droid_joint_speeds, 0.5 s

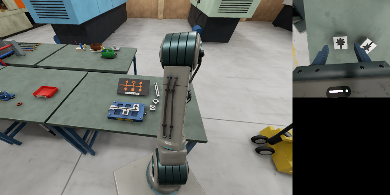R joints 22 25 -25 132 24 26 40, 326 -253 82, 1 -1 -100, 96 -27 1, 66. Torso joints 583. Base. Camera -3 118 735, 64 -28 -72, -40 -92 0

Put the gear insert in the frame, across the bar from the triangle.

[0.06, 0.06, 0.03, 0.01, 0.06, -0.06, -0.04, 0.40, 0.000, 0.000, 0.000, 0.000]
